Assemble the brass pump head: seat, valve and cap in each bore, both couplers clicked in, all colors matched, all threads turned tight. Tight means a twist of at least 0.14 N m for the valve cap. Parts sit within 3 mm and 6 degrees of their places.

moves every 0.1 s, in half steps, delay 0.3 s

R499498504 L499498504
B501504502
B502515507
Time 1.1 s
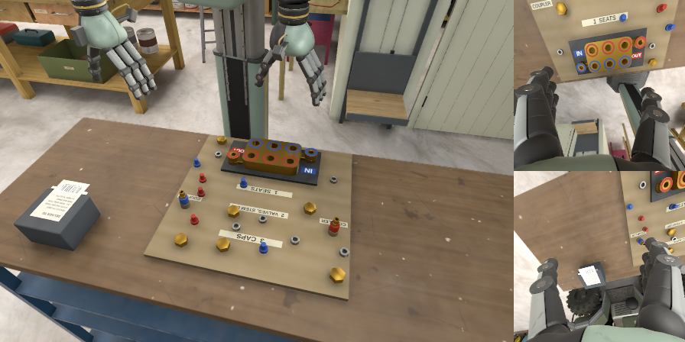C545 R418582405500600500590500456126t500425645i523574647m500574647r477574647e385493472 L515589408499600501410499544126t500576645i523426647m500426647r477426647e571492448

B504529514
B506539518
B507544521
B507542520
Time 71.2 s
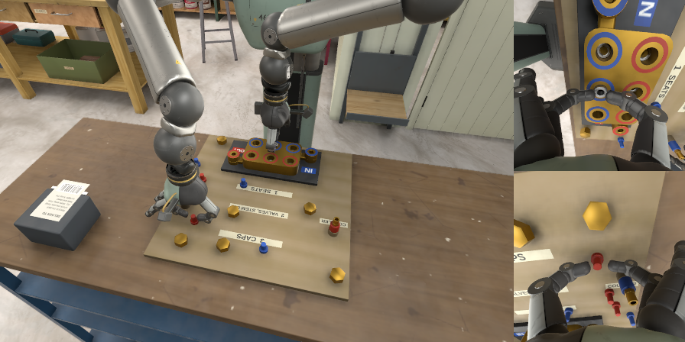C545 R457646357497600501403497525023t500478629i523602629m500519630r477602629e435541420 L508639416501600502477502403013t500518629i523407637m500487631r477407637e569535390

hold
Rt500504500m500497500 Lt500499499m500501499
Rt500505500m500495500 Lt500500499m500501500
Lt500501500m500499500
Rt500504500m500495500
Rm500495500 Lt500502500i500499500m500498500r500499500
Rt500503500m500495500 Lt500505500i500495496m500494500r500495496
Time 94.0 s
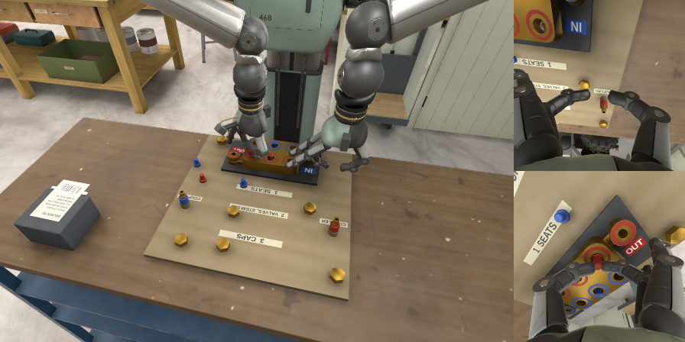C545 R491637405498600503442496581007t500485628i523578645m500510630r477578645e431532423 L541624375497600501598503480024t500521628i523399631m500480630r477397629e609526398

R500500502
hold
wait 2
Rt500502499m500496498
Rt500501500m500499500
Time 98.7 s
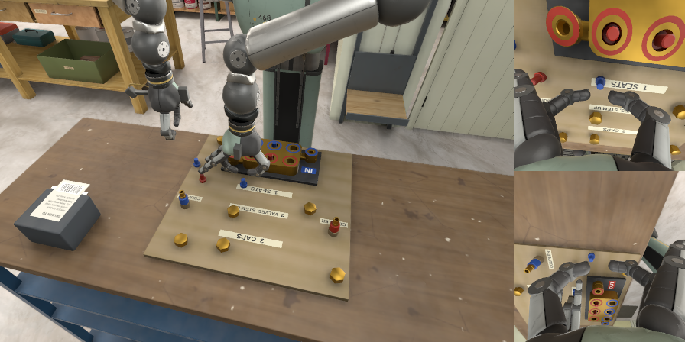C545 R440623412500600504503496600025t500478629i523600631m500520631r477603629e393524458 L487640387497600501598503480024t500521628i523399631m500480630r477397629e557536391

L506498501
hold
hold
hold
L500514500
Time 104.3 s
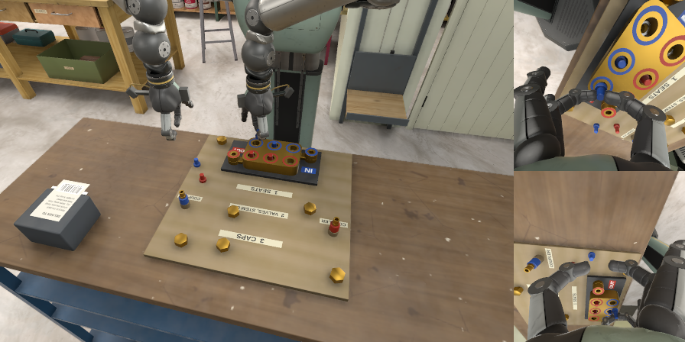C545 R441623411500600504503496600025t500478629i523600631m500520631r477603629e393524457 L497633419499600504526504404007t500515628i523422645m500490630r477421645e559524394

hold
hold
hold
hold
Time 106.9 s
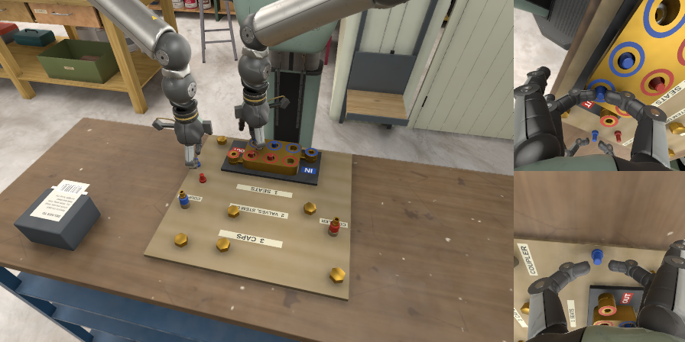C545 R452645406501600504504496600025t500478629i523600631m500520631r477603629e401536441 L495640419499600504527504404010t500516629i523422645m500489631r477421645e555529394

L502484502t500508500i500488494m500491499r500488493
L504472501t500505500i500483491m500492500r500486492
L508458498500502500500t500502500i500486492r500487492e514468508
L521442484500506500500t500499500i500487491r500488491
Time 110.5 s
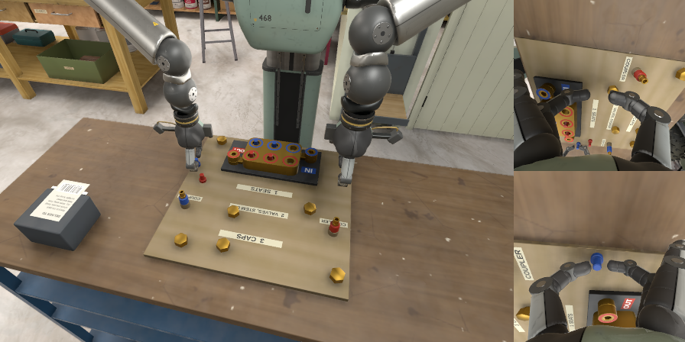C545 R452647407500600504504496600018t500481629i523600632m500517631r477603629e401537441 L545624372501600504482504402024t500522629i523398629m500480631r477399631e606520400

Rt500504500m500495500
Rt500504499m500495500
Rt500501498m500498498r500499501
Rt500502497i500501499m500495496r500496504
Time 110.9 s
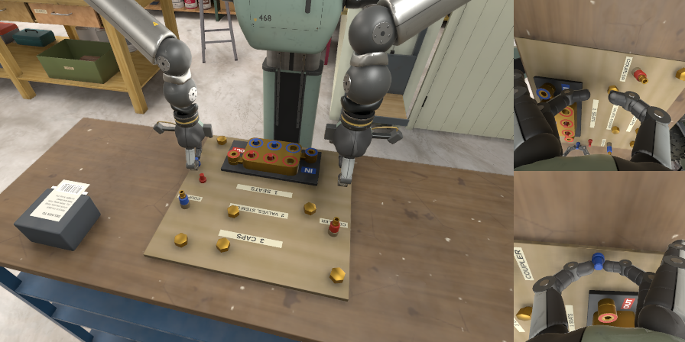C545 R452647407500600504504496600010t500484630i523600632m500512631r477603629e401537441 L545624372501600504482504402024t500522629i523398629m500480631r477399631e606520400

Rt500504496i500497503m500492494r500494505
Ri500494505m500493496r500494505
Ri500493505m500492497r500494505
Rt500504499i500494505r500494505
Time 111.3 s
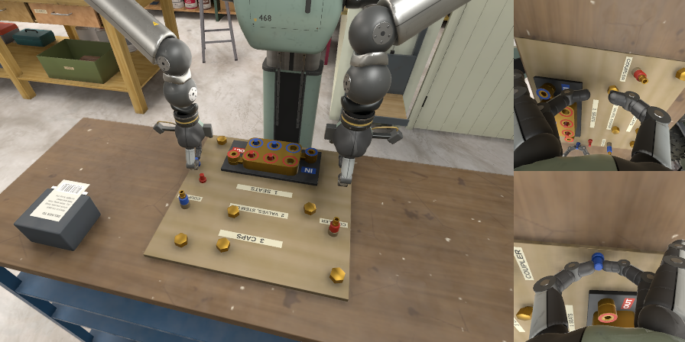C545 R452647407500600504504496600008t500485629i523599633m500510630r477601631e401537441 L545624372501600504482504402024t500522629i523398629m500480631r477399631e606520400

R500488502i500495503r500493505
R502468502t500504498i500495503r500494504
R515448503i500495503m500493496
R536432505i500494503r500496503 L501498504
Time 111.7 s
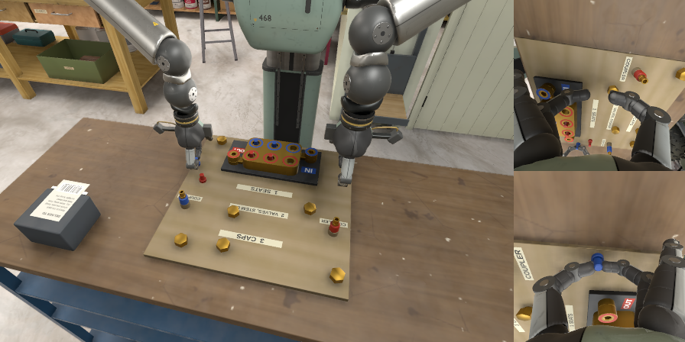C545 R452647407500600504504496600007t500485628i523592638m500510630r477594636e401536442 L545624372501600504482504402024t500522629i523398629m500480631r477399631e606520400

R556430507i500495503r500495503
R577440508i500495503r500496502e547462470
R587454510i500495502r500499500e558468462
R596464510i500497501r500499500e565476459
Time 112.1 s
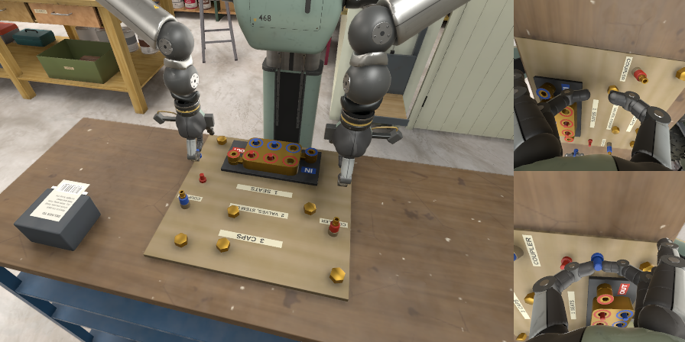C545 R457635407501600503504497600007t500485629i523585642m500509630r477589640e404529441 L545624372501600504482504402024t500522629i523398629m500480631r477399631e606520400

R596474510r500497502
R598480512i500498501r500495502
R600486511
R598492512
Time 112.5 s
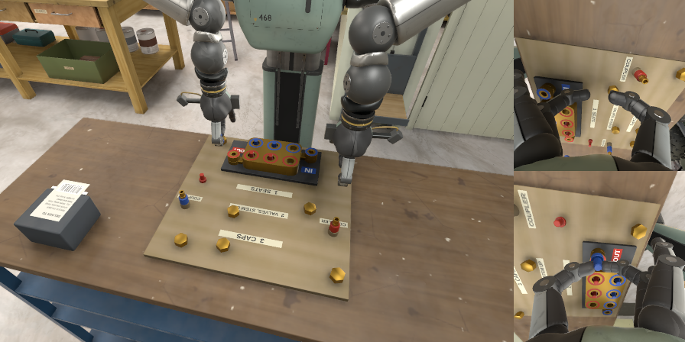C545 R477626409500600503504497600007t500485629i523580644m500509630r477585642e417524433 L545624372501600504482504402024t500522629i523398629m500480631r477399631e606520400

R598498512r500497501
R598504510e590502468
R589514509e584506473 L498498502
R573522510e567522477
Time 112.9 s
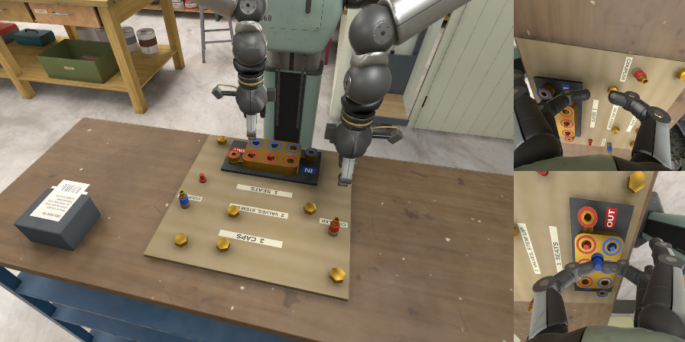C545 R498623411500600504504496600007t500485629i523578645m500509630r477580644e435524424 L545624372501600504482504402024t500522629i523398629m500480631r477399631e606520400

R551530509e548526483
R525530503e528524488
R509524502
hold
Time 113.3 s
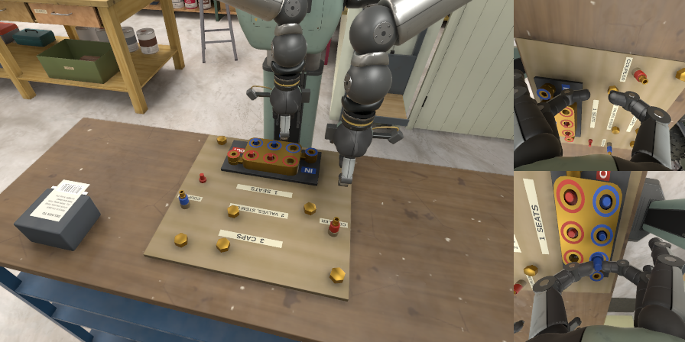C545 R517627412500600504504496600007t500485629i523578645m500509630r477578645e451527419 L545624372500600504482504402024t500522629i523398629m500480631r477399631e605520399

hold
R498498502
hold
hold
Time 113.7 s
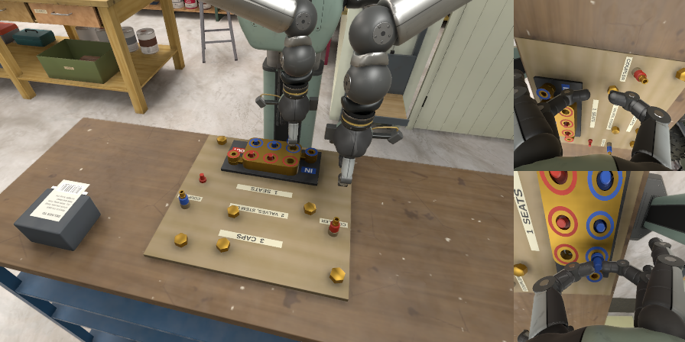C545 R519631412500600504504496600007t500485629i523578645m500509630r477578645e453529418 L545624372501600504482504402024t500522629i523398629m500480631r477399631e605520399

hold
hold
R496498503
hold
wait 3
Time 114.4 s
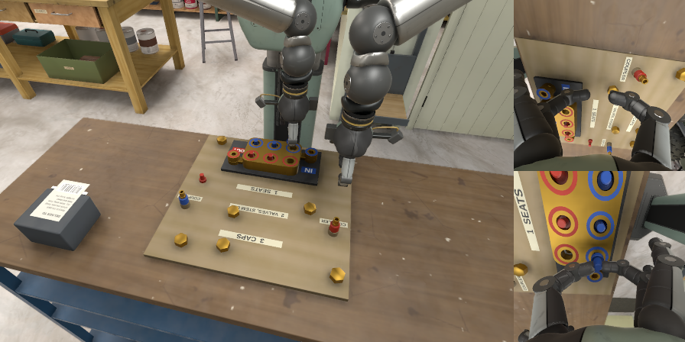C545 R519631412500600503504497600007t500485629i523578645m500509630r477578645e452529418 L545624372500600504482504402024t500522629i523398629m500480631r477399631e605520399

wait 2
R502508502
R506516501
R509516502
R509512502500498500500
R507508503t500504498m500492495
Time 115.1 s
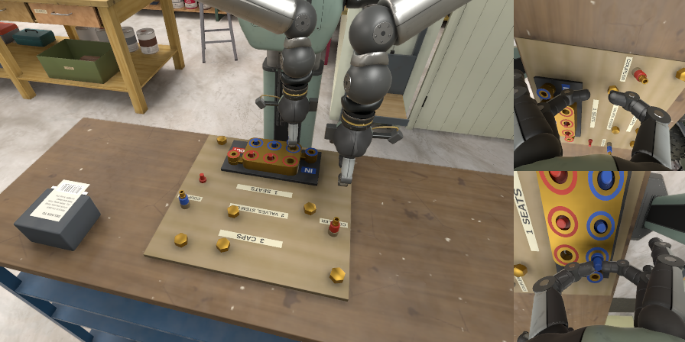C545 R519633412500600504504496600007t500485629i523578645m500509630r477578645e453530418 L545624372500600504482504402024t500522629i523398629m500480631r477399631e605520399

R504508501
R500510502
R496512503
R496510503
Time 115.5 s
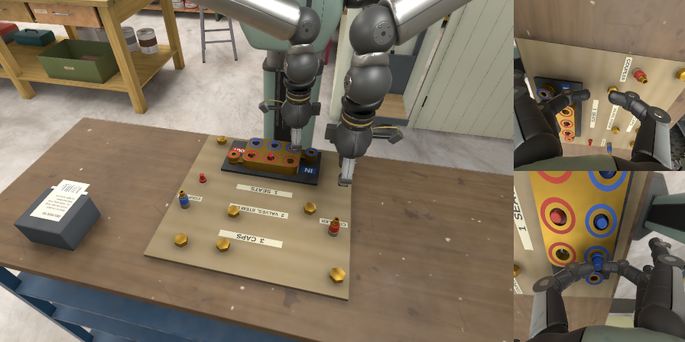C545 R521636412500600504503496600007t500485629i523578645m500509630r477578645e455532417 L545624372500600504482504402024t500522629i523398629m500480631r477399631e605520399

R498508502
R498504502
hold
hold
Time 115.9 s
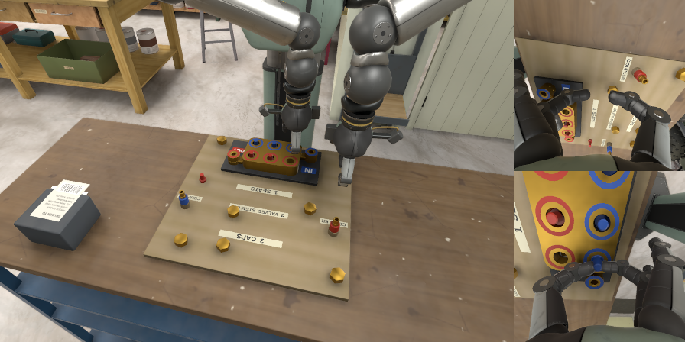C545 R521638412500600504503496600007t500485629i523578645m500509630r477578645e456534417 L545624372500600504482504402024t500522629i523398629m500480631r477399631e605520399

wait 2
Rt500502499m500496498
Rt500501500m500499500
Rt500499500m500501500
hold
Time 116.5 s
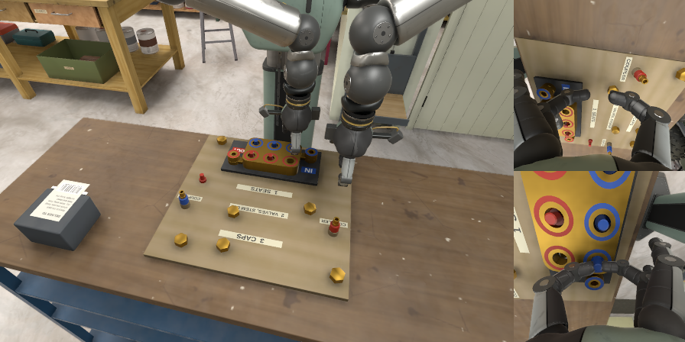C545 R521638412500600504503496600007t500485629i523578645m500509630r477578645e456534417 L545624372500600504482504402024t500522629i523398629m500480631r477399631e605520399

Rt500498499m500501499
hold
Rt500495500i500502499m500505500r500502499
Rt500493500i500513493m500509500r500512494
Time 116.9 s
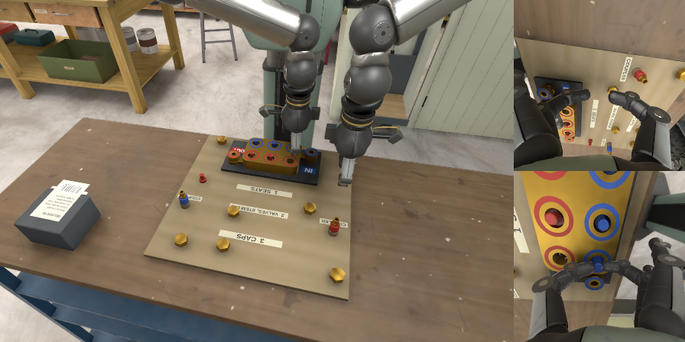C545 R521638412500600504503496600010t500484629i523578645m500511631r477578645e456534417 L545624372500600504482504402024t500522629i523398629m500480631r477399631e605520399

Rt500495500i500514492r500517491
Ri500514492m500505500r500516490
Rt500500501i500513491r500512491
Ri500511492r500508493
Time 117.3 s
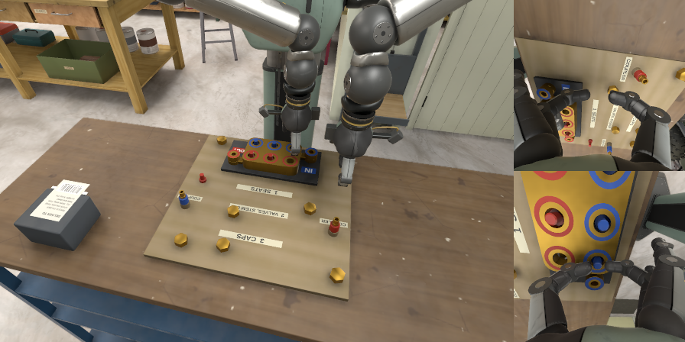C545 R521638412500600504503496600022t500478628i523587641m500518630r477588640e456534417 L545624372500600504482504402024t500522629i523398629m500480631r477399631e605520399

Rr500509492
Ri500504496
Ri500503497r500507494
Ri500503497r500504496
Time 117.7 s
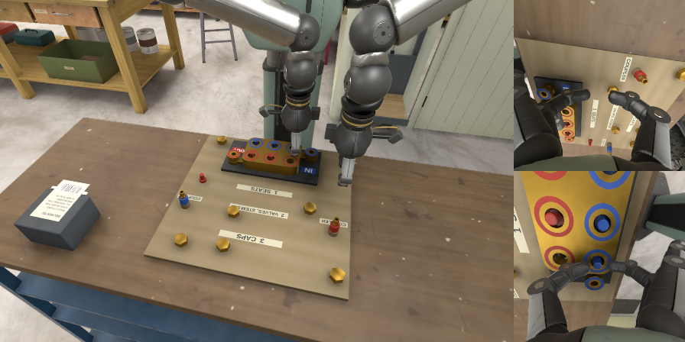C545 R521638412500600504503496600024t500478629i523600632m500520630r477597634e456534417 L545624372500600504482504402024t500522629i523398629m500480631r477399631e605520399

R498496502i500503498r500504497
R498490502r500501499
R496476503t500497499i500503497m500504500 L485498505500508500500
R494460503t500493499m500507500 L461500512500520500500
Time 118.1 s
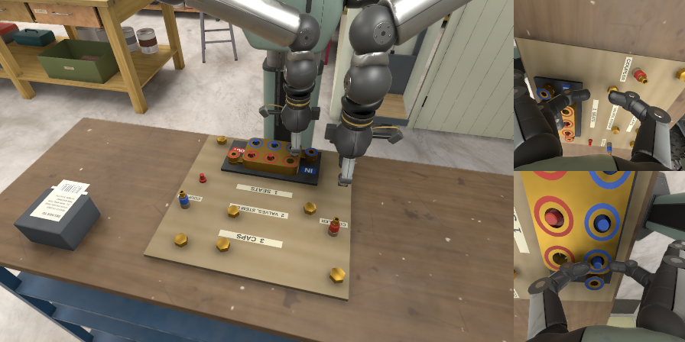C545 R521638412500600504503496600024t500478629i523600632m500520630r477602629e456534417 L545624372500600504482504402024t500522629i523398629m500480631r477399631e605520399

R475446507 L432502517500534498500
R443434511500502500500t500495500 L408502522498546498500
R416436516e416456530 L393502527498552500500
R404448519e406462539 L392504529500556500500
